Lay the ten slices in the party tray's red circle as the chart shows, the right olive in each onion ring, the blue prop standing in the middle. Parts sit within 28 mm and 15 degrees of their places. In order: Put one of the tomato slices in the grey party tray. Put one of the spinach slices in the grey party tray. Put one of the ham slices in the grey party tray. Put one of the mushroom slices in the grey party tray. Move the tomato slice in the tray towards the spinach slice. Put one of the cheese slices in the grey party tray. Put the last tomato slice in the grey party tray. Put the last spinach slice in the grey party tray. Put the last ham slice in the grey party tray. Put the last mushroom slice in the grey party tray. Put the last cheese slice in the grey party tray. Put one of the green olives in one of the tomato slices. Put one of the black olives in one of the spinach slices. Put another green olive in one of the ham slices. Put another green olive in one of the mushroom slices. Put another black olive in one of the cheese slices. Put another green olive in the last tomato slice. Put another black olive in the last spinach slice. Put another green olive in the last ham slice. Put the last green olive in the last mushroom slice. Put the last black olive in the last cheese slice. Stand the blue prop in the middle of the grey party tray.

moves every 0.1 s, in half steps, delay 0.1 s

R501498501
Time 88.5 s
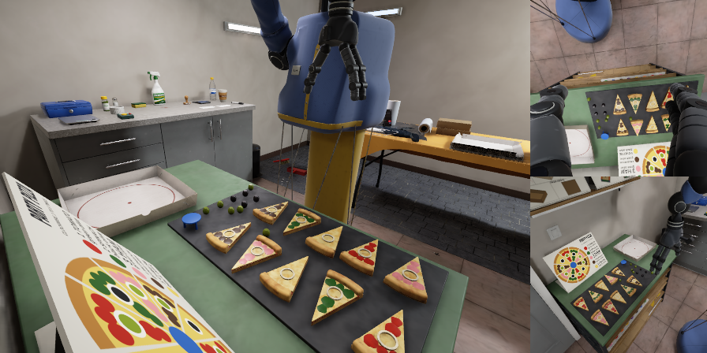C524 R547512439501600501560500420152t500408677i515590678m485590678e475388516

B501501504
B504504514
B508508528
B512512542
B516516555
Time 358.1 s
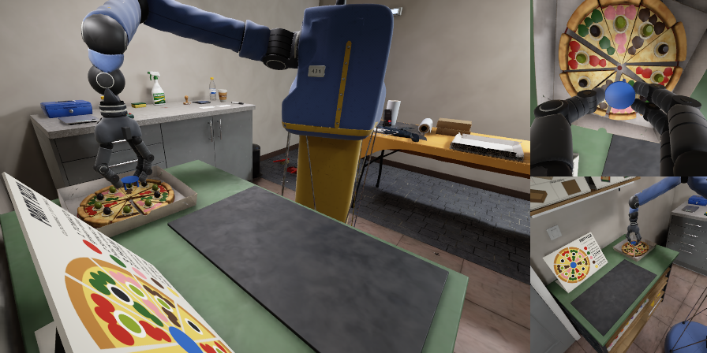C524 R401574415501600500553500585040t500468676i515531678m485531678e382449515

R489518508500488503500
hold
R503496500
hold
R504500501
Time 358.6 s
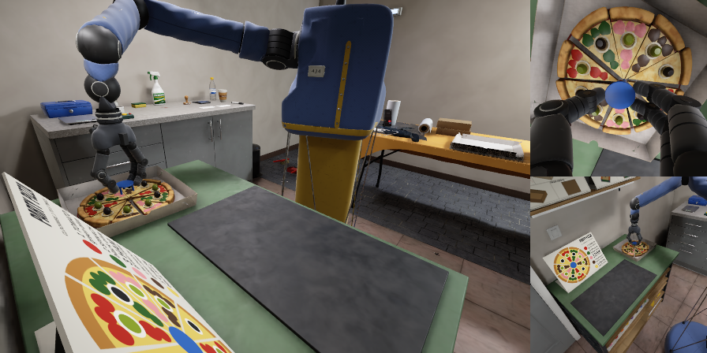C524 R397578417500600500544500590040t500468676i515531678m485531678e380452517

R503514500
R501530501
R503532503
R503522503e496524499
R503508500e496522501
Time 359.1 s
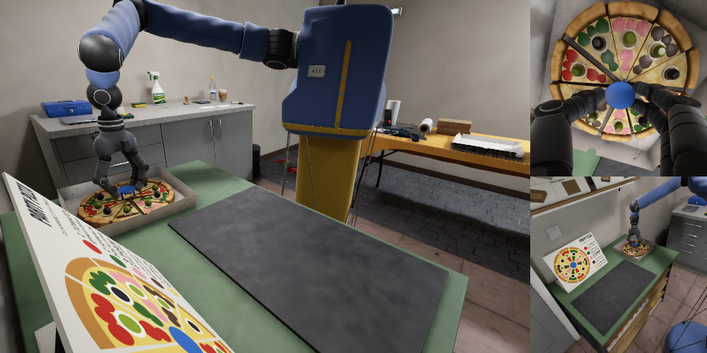C524 R397584417500600500544500590040t500468676i515531678m485531678e380456515

Re497514500
hold
hold
Rt500503499i500497499
Rt500501500i500499500m500499500
Rt500499500i500501500m500501500
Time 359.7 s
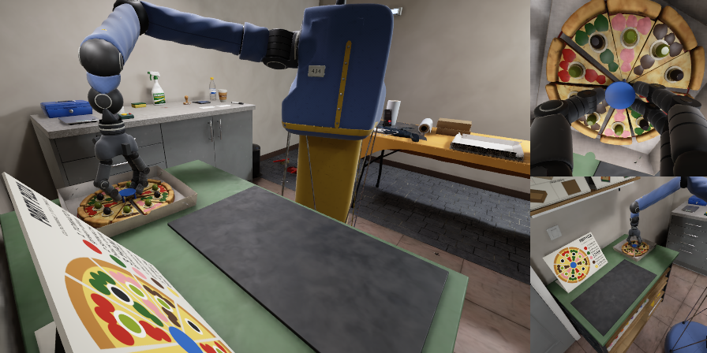C524 R397585417500600500544500590040t500468676i515531678m485531678e380457516

Rt500498500i500502500m500502500
Rt500497500i500504500m500504500
Rt500496500i500505500m500505500
Rt500495500
Rm500503500
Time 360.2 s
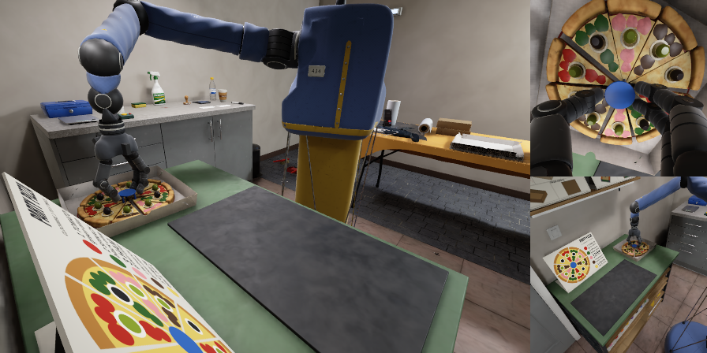C524 R397585417500600500544500590047t500465676i515535678m485534678e380457516

R503492503t500492500i500507500m500507500
R503482503t500492500i500508500m500508500
R503466500
R503448500
R504428501e503474511
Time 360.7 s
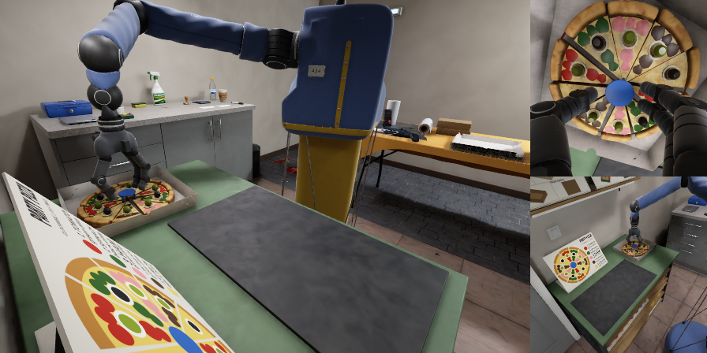C524 R397582417500600500544500590066t500455676i515543678m485543678e380456517

R506410506e504466516
R511400509e504464518
R520398514e504464521
R536418526
R555448536501500499500
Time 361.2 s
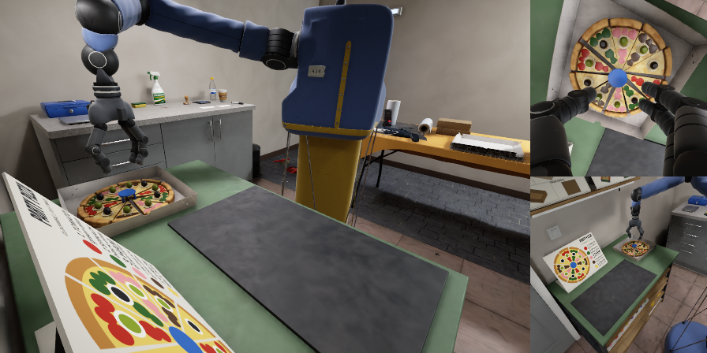C524 R399560419500600499544501590068t500454676i515544678m485544678e380447523

R560474539
R552490536
R535496524
R518498510
hold
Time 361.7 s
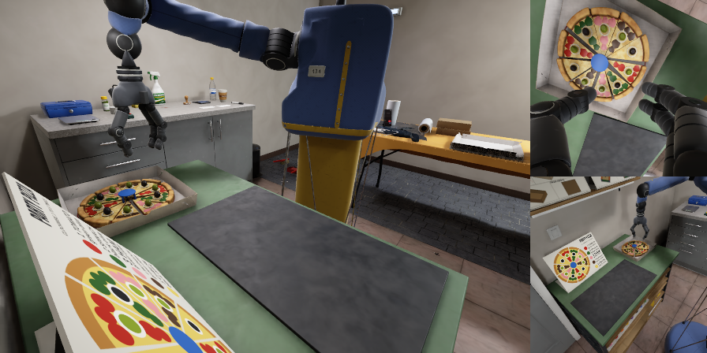C524 R411552427500600499544501590068t500454676i515545678m485544678e380446528

R504498501
hold
hold
hold
hold
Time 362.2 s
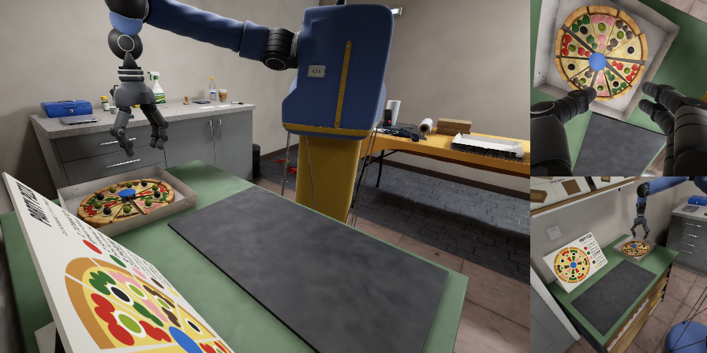C524 R412553427500600500544500590068t500454676i515545678m485544678e380446528

hold
hold
hold
hold
hold
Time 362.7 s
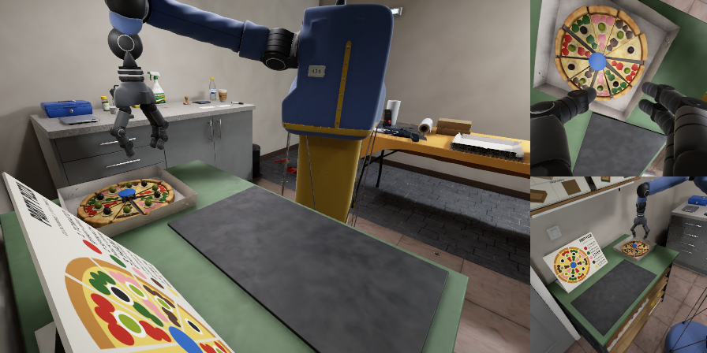C524 R412553427500600500544500590068t500454676i515545678m485544678e380446528

done
